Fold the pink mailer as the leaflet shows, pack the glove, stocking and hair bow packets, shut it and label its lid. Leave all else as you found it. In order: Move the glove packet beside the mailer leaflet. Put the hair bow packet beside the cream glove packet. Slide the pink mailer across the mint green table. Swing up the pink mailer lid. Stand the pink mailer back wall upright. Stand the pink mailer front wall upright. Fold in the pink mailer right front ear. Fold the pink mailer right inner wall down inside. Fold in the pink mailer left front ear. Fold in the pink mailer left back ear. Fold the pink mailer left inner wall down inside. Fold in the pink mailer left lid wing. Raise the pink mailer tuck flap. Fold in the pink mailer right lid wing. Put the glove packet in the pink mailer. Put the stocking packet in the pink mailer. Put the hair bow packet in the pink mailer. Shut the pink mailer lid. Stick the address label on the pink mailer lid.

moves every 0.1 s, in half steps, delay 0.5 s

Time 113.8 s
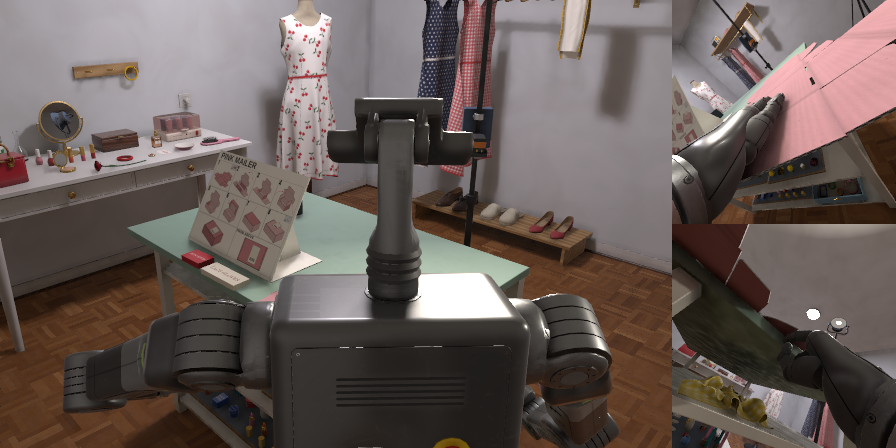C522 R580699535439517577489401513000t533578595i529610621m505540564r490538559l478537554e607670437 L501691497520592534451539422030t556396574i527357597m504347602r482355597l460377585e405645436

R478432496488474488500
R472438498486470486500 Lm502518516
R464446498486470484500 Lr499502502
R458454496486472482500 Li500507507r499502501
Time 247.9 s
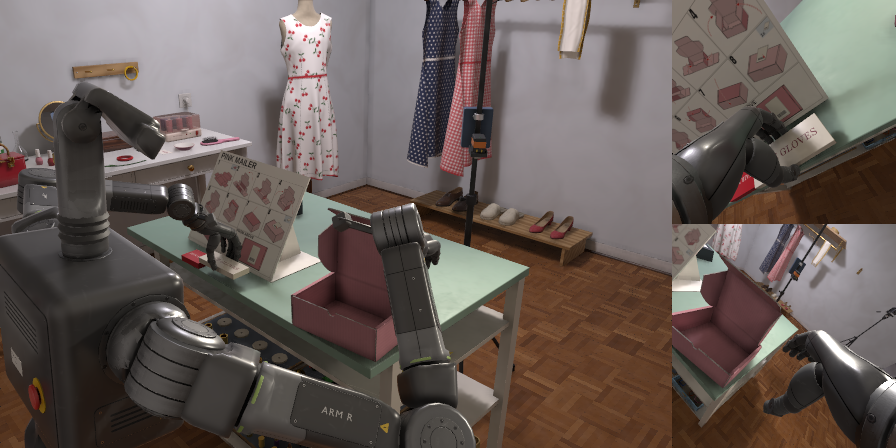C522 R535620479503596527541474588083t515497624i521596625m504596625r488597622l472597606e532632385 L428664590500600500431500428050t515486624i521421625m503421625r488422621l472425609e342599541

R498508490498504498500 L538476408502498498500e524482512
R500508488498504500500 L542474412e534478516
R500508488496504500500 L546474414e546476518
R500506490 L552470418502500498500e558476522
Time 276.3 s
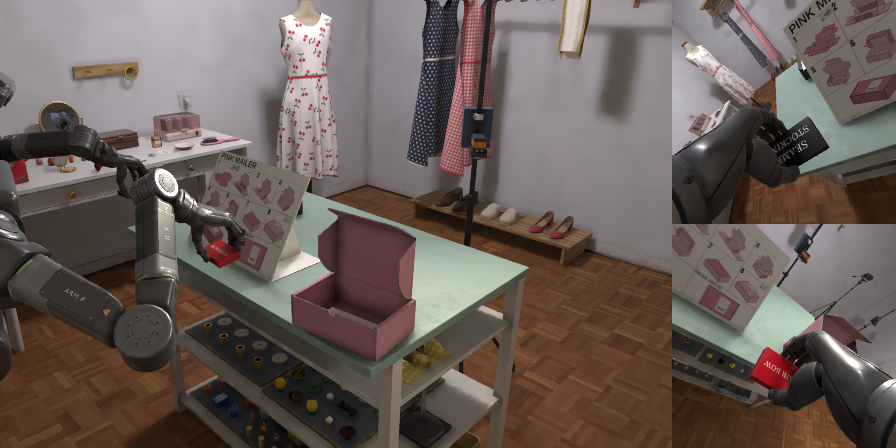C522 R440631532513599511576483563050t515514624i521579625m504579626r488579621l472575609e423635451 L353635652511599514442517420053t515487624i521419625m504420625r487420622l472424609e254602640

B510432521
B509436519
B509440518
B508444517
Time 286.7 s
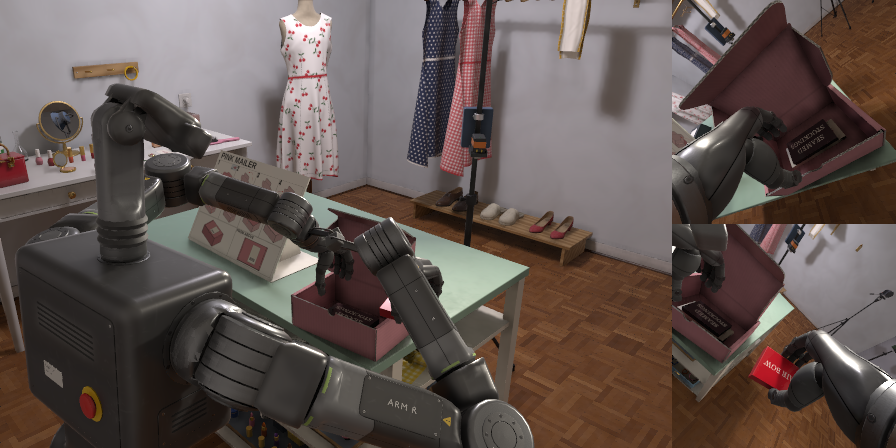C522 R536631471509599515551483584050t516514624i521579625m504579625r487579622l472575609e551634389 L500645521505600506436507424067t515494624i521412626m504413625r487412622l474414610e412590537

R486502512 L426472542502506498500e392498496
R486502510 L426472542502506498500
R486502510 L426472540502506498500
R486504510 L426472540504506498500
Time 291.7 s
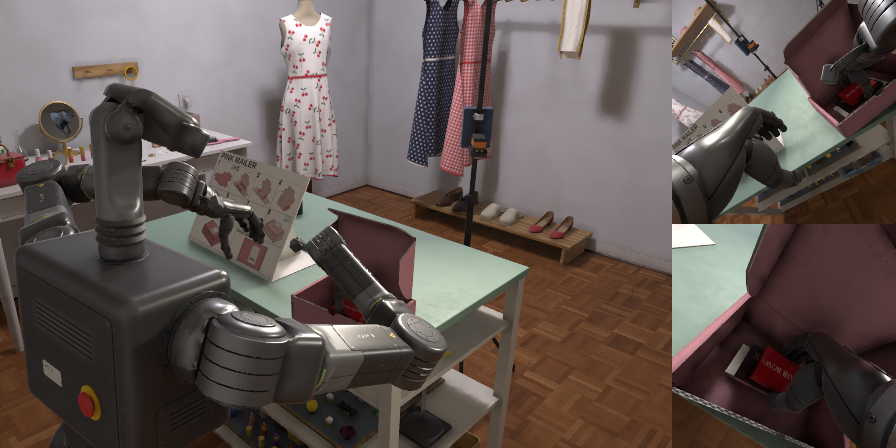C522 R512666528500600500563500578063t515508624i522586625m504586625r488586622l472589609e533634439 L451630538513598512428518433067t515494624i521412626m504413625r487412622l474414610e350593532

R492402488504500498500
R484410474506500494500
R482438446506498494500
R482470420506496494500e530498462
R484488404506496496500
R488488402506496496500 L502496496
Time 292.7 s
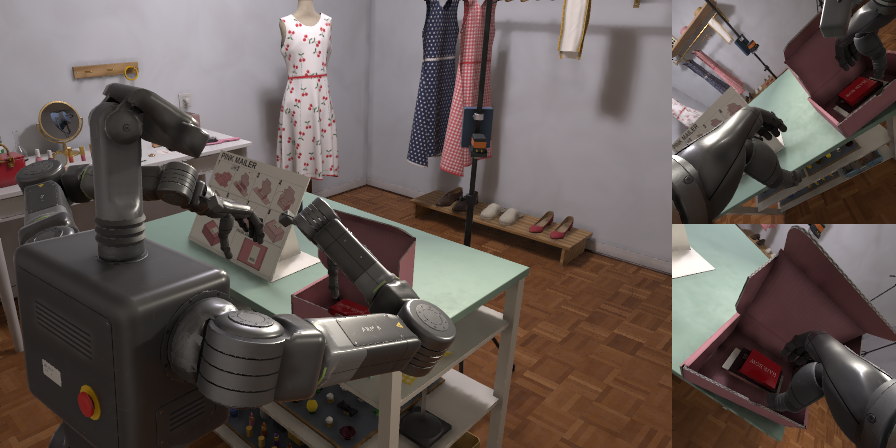C522 R509646519504600505562494578063t515507624i522586625m504586625r487586622l472589609e537627438 L451630538513598512428518433067t515494624i521412626m504413625r487412622l474414610e350593532

R562470430502494498500e540480404
R562470430504494498500e536476396
R562468430504494498500
R562470430502494498500
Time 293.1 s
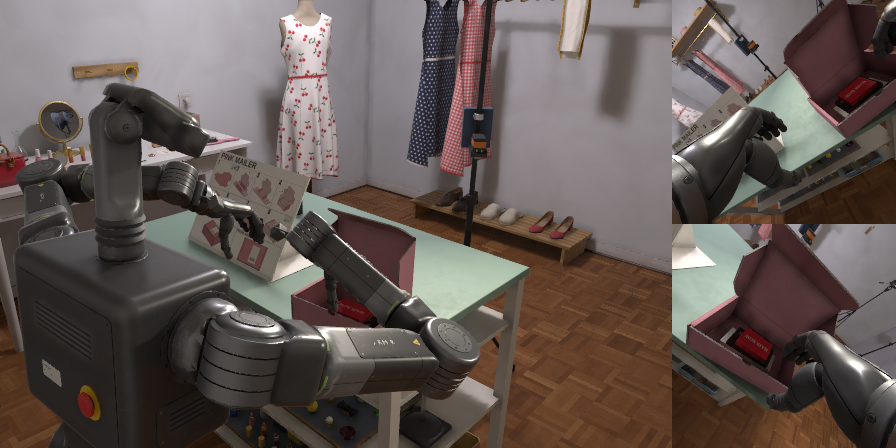C522 R509643500507599509559488580063t515507624i522586625m504586625r487586622l472589609e544629426 L451630538513598512428518433067t515494624i521412626m504413625r487412622l474414610e350593532

R564468432502494498500
R562470438504494498500
R536480458
R510492480500498500500
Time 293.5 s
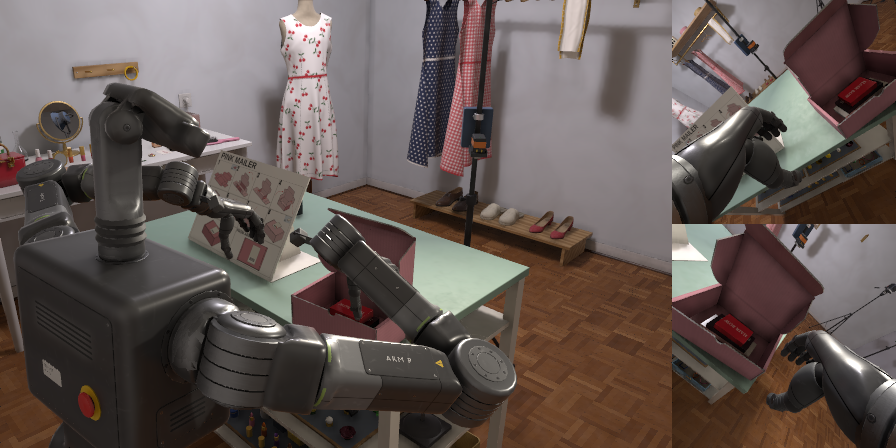C522 R521637486508599512555486582063t515507624i522586625m504586625r487586622l472589609e552625406 L452630538513598512428518433067t515494624i521412626m504413625r487412622l474414610e350593532

hold
hold
hold
hold
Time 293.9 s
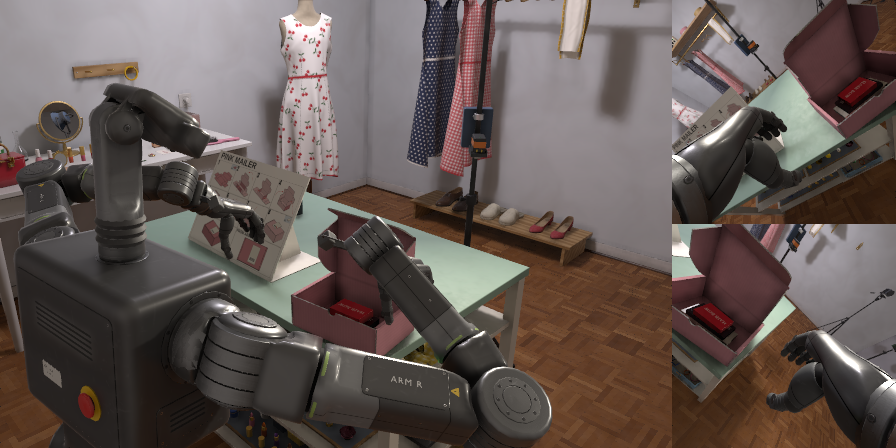C522 R534631473509599515552483584063t515507624i522586625m504586625r487586622l472589609e555620383 L452630538513598512428518433067t515494624i521412626m504413625r487412622l474414610e350593532

Re500500502 L522466500498496500500t500498500i500501500m500502500r500502500l499498499e530474510
L544434502498492502500t501494500
L558414504498488502500t501479499i500509500m500505500
L560416502498488502500t500499500i500499500m500501500
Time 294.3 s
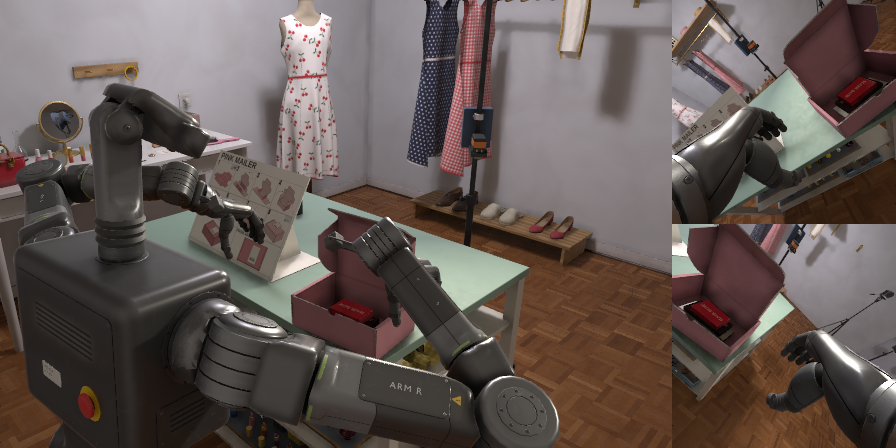C522 R535630471509599515551483584063t515507624i522586625m504586625r487586622l472589609e554619380 L451630538513598512428518433067t515494624i521412626m504413625r487412622l474414610e350593532

L558416504498490502500t500506500i500499500m500499500l499495499
L556418504500490502500e574444502
L560422504500490500500l499496499e576444496
L566436502498490502500t500501500l499497499
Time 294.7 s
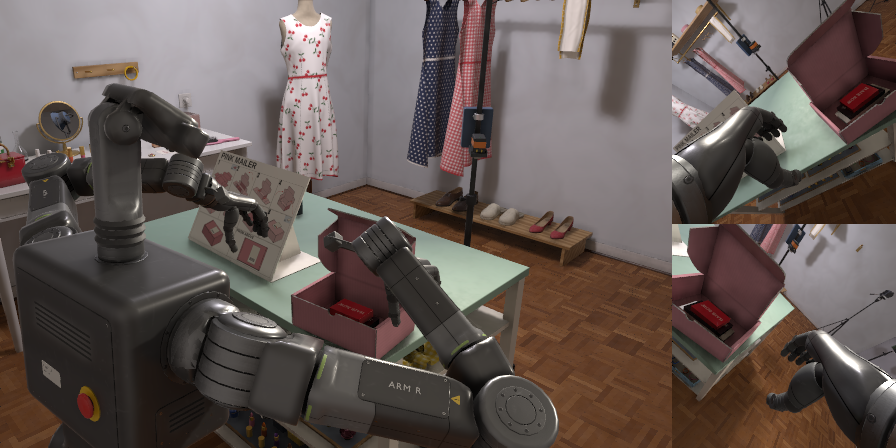C522 R535630471509599515551483584063t515507624i522586625m504586625r487586622l472589609e554619380 L455624539512599512430517431064t515492624i521413626m504414625r487414622l474415610e355588534

L576456502494494504500
L586472504492498506500
L592486504492500506500
L596492504492500506500
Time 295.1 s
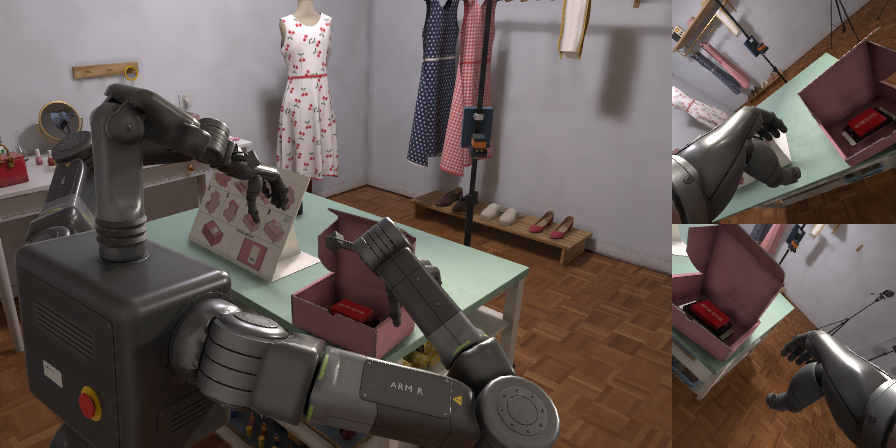C522 R535631471509599514551483584063t515507624i522586625m504586625r487586622l472589609e554619380 L468607540509599511435514426061t515491624i521414626m504415625r487414622l473413610e371578536

L596496504492500506500
L598498506492500506500e602494470
L594508510e596500468
L590516516498500500500e592512468
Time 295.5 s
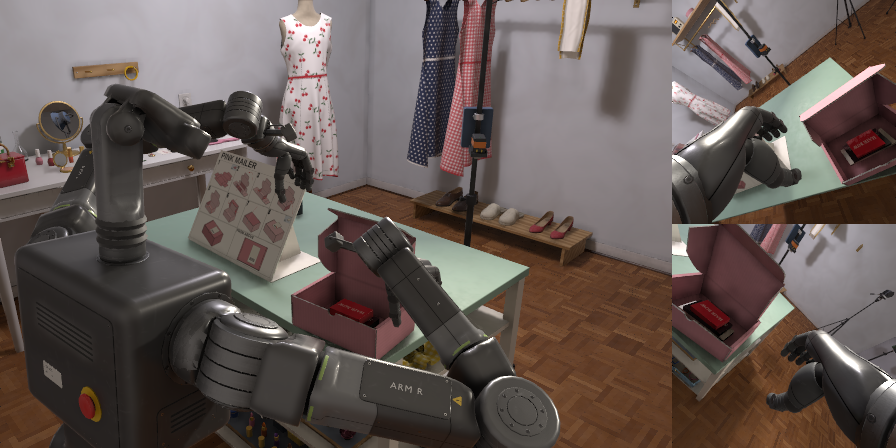C522 R535631471509599515551483584063t515507624i522586625m504586625r487586622l472589609e555620380 L483598540506600507438509422063t515492624i521414626m504415625r487414622l473412610e389570535

L582528520498500500500e584520468
L570538522498500502500
L546546518490500508500
L520552510482500514500
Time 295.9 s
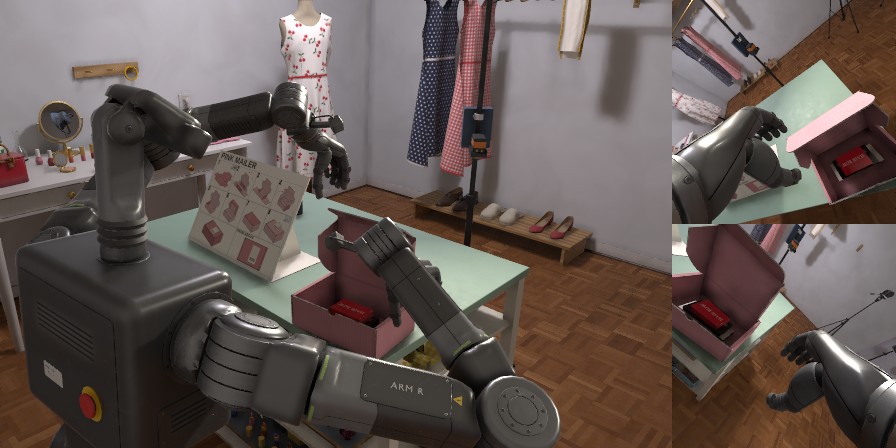C522 R535631471509599515551483584063t515507624i522586625m504586625r487586622l472589609e555619380 L503597541500600501438501422063t515492624i521414626m504415625r487414622l473412610e411568530

L502534504484500510500
hold
hold
L496496500
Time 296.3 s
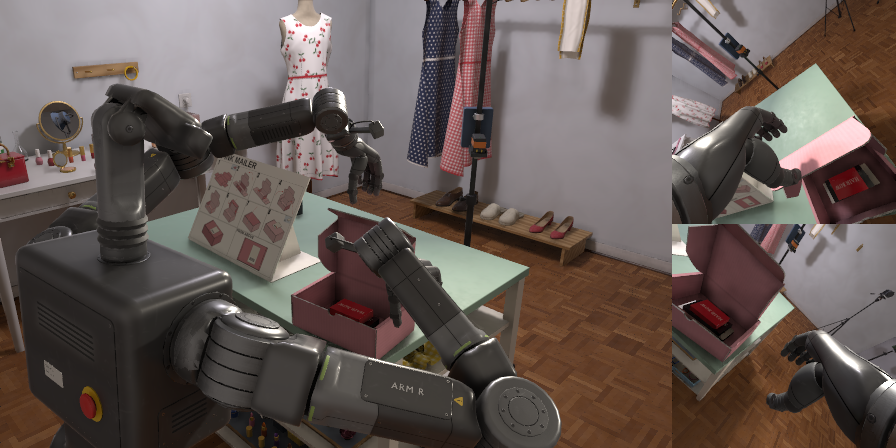C522 R536631470509599515551483584063t515507624i522586625m504586625r487586622l472589609e555619380 L521602544498600498437498422063t515492624i521414626m504414625r487414622l473412610e428571523

hold
hold
hold
hold
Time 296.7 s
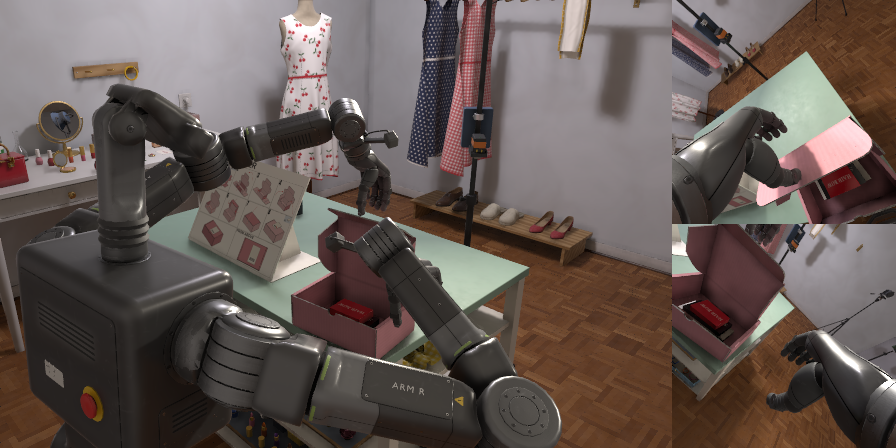C522 R536631471509599515551483584063t515507624i522586625m504586625r487586622l472589609e555619380 L524610545491599489438486423063t515492624i521414626m504414625r487414622l473412610e435576520

L492498502
hold
hold
hold
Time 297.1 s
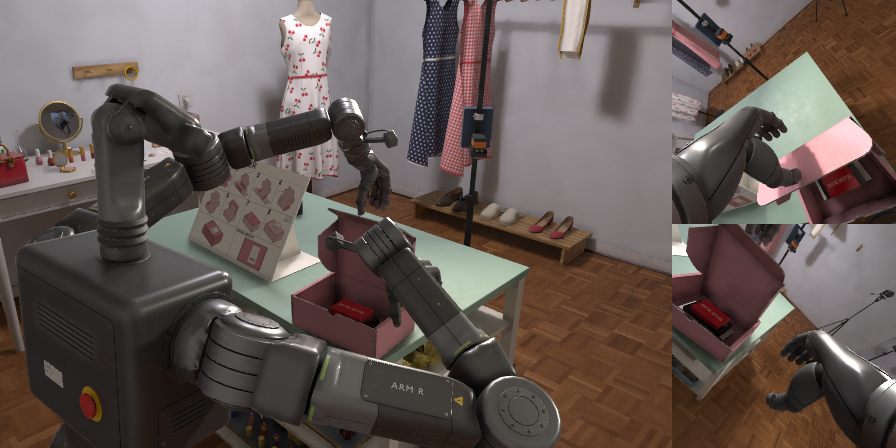C522 R535631470509599515551483584063t515507624i522586625m504586625r487586622l472589609e554619380 L524610545492599489438486423063t515492624i521414626m504414625r487414622l473412610e436576520

L490518488498500504500
L482538480494500506500
L476548476486500512500
L476548478478500516500
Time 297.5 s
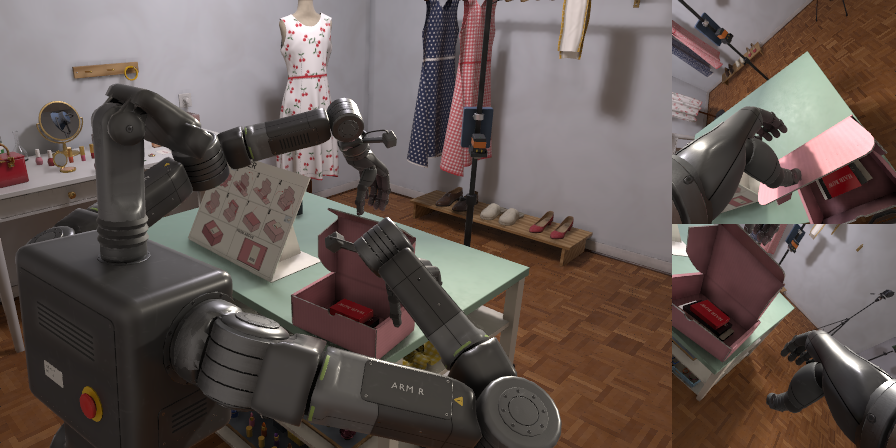C522 R535631470509599515551483584063t515507624i522586625m504586625r487586622l472589609e555619380 L523610546492599489438486423063t515492624i521414626m504414625r487414622l473412610e435576521

L480550478476500518500
L482552478480500516500
L478546474496500504500e478516520
L472538468512500492500e448502536
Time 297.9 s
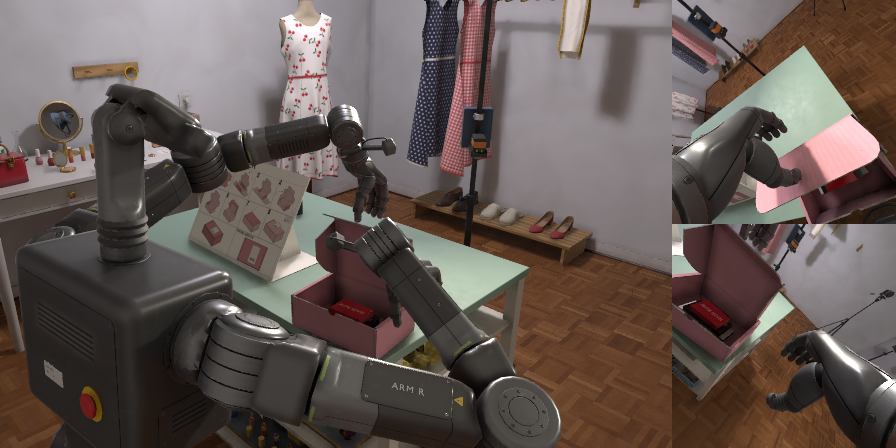C522 R535631470509599515551483584063t515507624i522586625m504586625r487586622l472589609e554619380 L521615543489598486438482423063t515492624i521414626m504414625r487414622l473412610e434577522

L466532466520500484500
L468532466524500480500t500498500
L472534468526500478500t500497500
L476532472528500476500
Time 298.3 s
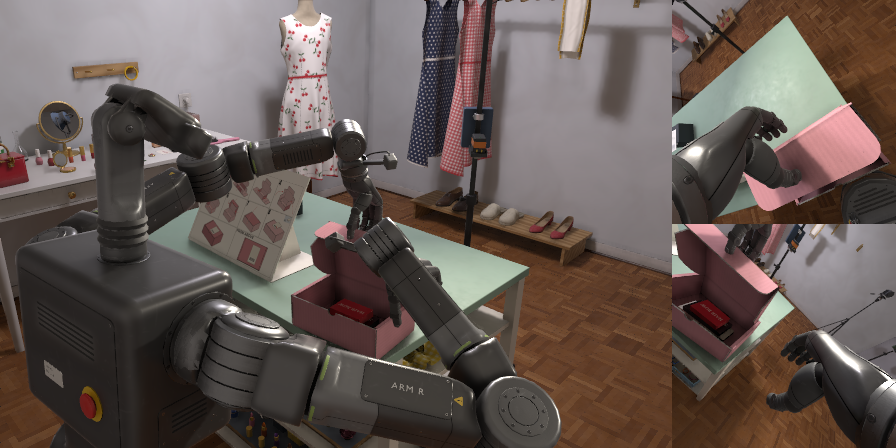C522 R536631470509599515551483584063t515507624i522586625m504586625r487586622l472589609e554619380 L517625538478593472442464427064t515493624i521414626m504414625r487414622l473412610e436583523

L476530474530500476500
L478532476530500476500t500496500
L480532478528500478500i500500499
L482532480526500478500e490508506
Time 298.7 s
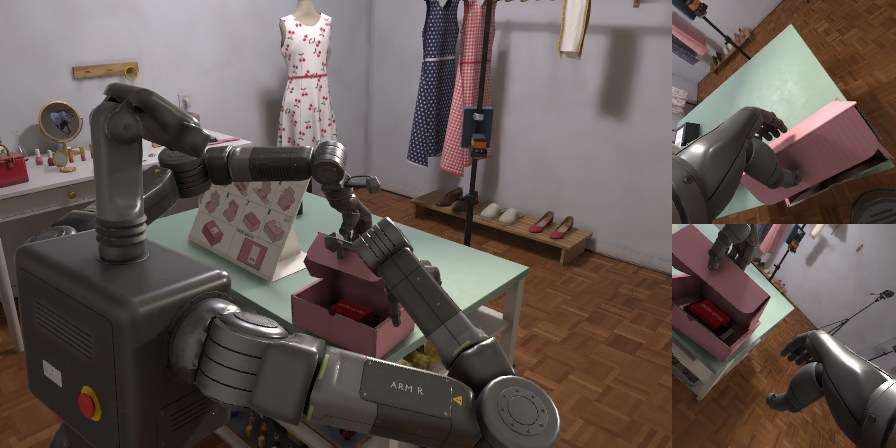C522 R535631470509599515551483584063t515507624i522586625m504586625r487586622l472589609e554619380 L512632532488598486439482423065t515494624i521414626m504414625r487414622l473412610e425583530

L484532484526500478500
L486532486526500480500i500501500
L486532486524500480500t500496500
L488532486522500480500m501501500
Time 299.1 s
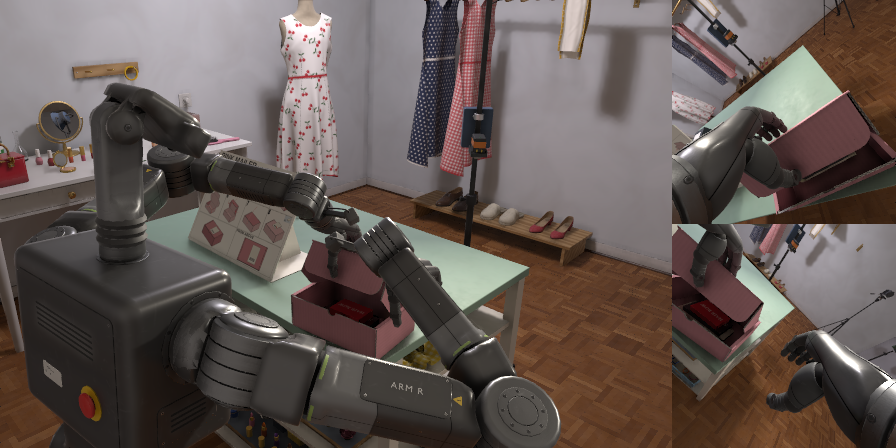C522 R535631470509599515551483584063t515507624i522586625m504586625r487586622l472589609e554619380 L508638527504600506438508422064t515493624i521414626m504414625r487414622l473412610e417584534

L492530492512500490500
L496526498502500500500t500497501
L498518500496500502500
hold
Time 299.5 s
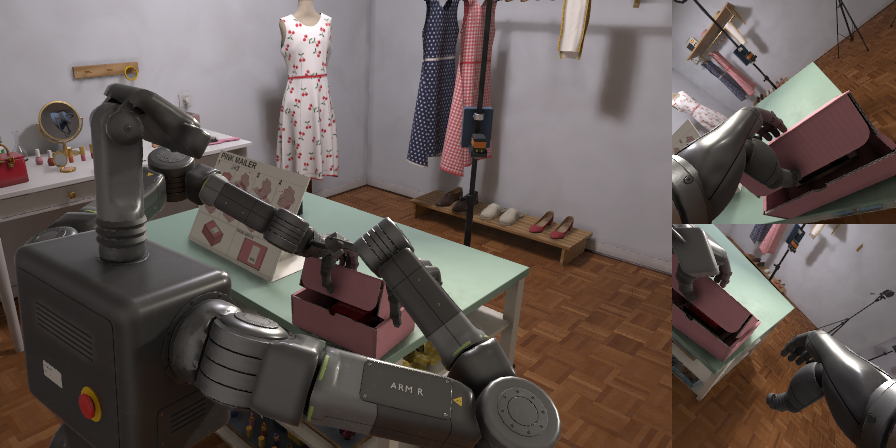C522 R535631470509599515551483584063t515507624i522586625m504586625r487586622l472589609e554619380 L506645524518596524440530425064t515492624i521414625m504414625r487414622l472412609e416587535

Li500503501r500502500l500500499
Lt501491500i500505501r500506500l500506500
L500500502t501492500i500505500
L500502502494500506500t500496500i500502500m500501500r500501500l499500500e502492498
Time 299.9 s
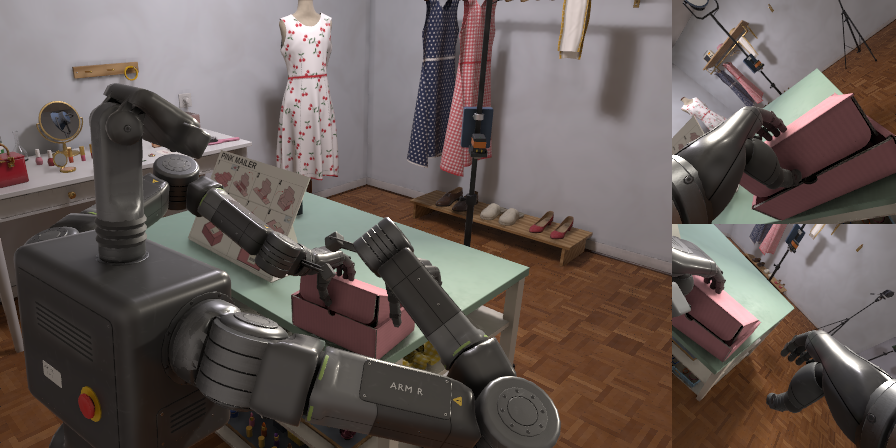C522 R535631470509599515551483584063t515507624i522586625m504586625r487586622l472589609e554619380 L505650523523593530442538428065t515494624i521414625m505414625r487414622l472411609e417591535

L500504502484500514500t500501500i500499500m500499500r500497500l500496500
L498506502478500518500l501498500
L498506502474500520500r500497500l501499500
L498508502474500522500l500499500
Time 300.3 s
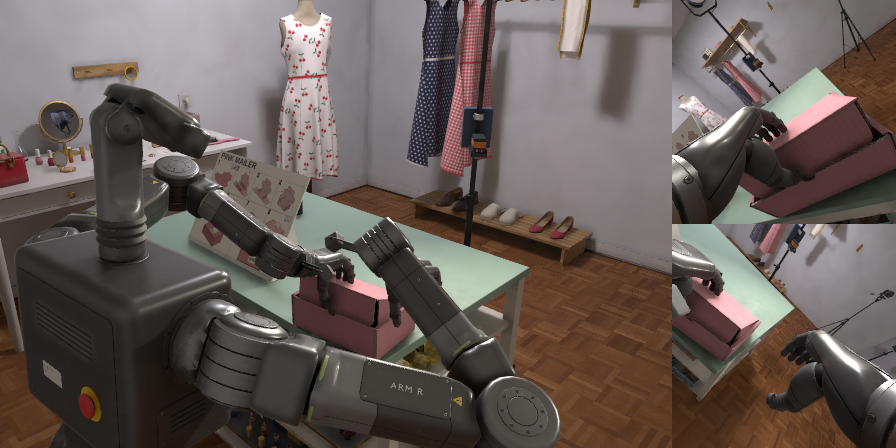C522 R535631470509599515551483584063t515507624i522586625m504586625r487586622l472589609e554619380 L505651523524593529442537427065t515493625i521415626m505414625r487417622l473416610e417592535

L498508502472500522500t500499500e502492498
L498508500472500520500
L498508500474500520500m500501500
L498508500480500516500t500499500
